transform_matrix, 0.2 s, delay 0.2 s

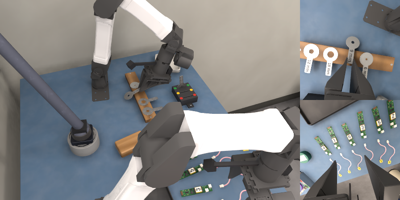R 397 -293 121, -1 2 -100, 3 100 2, 75. L 223 202 42, -36 -6 -93, -16 99 -1, 14. Camera 138 -543 740, 11 69 -71, 99 -16 0
right matrix: -0.999 0.033 -0.011 0.397 0.032 0.999 0.024 -0.293 0.011 0.024 -1.000 0.121; gripper: 0.075
left matrix: -0.918 -0.160 -0.363 0.223 -0.147 0.987 -0.064 0.202 0.369 -0.006 -0.930 0.042; gripper: 0.014

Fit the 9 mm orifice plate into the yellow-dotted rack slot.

right matrix: -0.999 0.032 -0.011 0.397 0.032 0.999 0.024 -0.293 0.011 0.024 -1.000 0.121
left matrix: -0.973 0.049 -0.227 0.252 0.095 0.976 -0.196 0.192 0.212 -0.213 -0.954 0.084; gripper: 0.004
